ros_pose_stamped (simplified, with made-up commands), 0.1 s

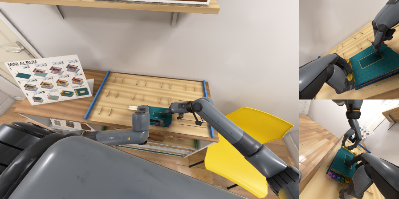R 456 -12 58, 0 15 -99, -1 99 15, 47, tips 17 3 123, 27 89 125, 6 44 75, -13 40 67. L 388 139 71, 0 -1 -100, -93 -36 1, 23, tips 17 -27 124, 25 -67 124, 6 -67 125, -13 -40 66. Base. Head 19 56. Camera 116 22 705, 53 18 -83, 32 -95 0
right_pose: {position: {x: 0.4564, y: -0.0123, z: 0.0584}, orientation: {x: 0.006, y: -0.997, z: -0.077, w: 0.000}}
right_gripper: {position: 0.0467}
right_thumb: {thumb_x: 0.0167, thumb_y: 0.0032, thumb_z: 0.1229}
right_index: {index_x: 0.0274, index_y: 0.0893, index_z: 0.1246}
right_middle: {middle_x: 0.0056, middle_y: 0.0435, middle_z: 0.0745}
right_ring: {ring_x: -0.0131, ring_y: 0.0403, ring_z: 0.0667}
left_pose: {position: {x: 0.3878, y: 0.1387, z: 0.0709}, orientation: {x: 0.825, y: -0.566, z: 0.000, w: 0.004}}
left_gripper: {position: 0.0233}
left_thumb: {thumb_x: 0.0166, thumb_y: -0.0270, thumb_z: 0.1238}
left_index: {index_x: 0.0253, index_y: -0.0669, index_z: 0.1242}
left_middle: {middle_x: 0.0056, middle_y: -0.0666, middle_z: 0.1246}
left_ring: {ring_x: -0.0131, ring_y: -0.0404, ring_z: 0.0665}
base: {forward: 0.0000, left: 0.0000, turn_left: 0.000}
head: {pan: 0.324, tilt: 0.980}

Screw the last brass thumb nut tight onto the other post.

right_pose: {position: {x: 0.4565, y: -0.0137, z: 0.0533}, orientation: {x: 0.006, y: -0.998, z: -0.069, w: 0.000}}
right_gripper: {position: 0.0445}
right_thumb: {thumb_x: 0.0170, thumb_y: 0.0036, thumb_z: 0.1223}
right_index: {index_x: 0.0265, index_y: 0.0850, index_z: 0.1243}
right_middle: {middle_x: 0.0056, middle_y: 0.0433, middle_z: 0.0748}
right_ring: {ring_x: -0.0131, ring_y: 0.0406, ring_z: 0.0667}
left_pose: {position: {x: 0.3888, y: 0.1390, z: 0.0708}, orientation: {x: 0.820, y: -0.573, z: 0.000, w: 0.004}}
left_gripper: {position: 0.0198}
left_thumb: {thumb_x: 0.0166, thumb_y: -0.0310, thumb_z: 0.1238}
left_index: {index_x: 0.0253, index_y: -0.0649, index_z: 0.1252}
left_middle: {middle_x: 0.0056, middle_y: -0.0636, middle_z: 0.1246}
left_ring: {ring_x: -0.0133, ring_y: -0.0404, ring_z: 0.0666}
head: {pan: 0.327, tilt: 0.979}
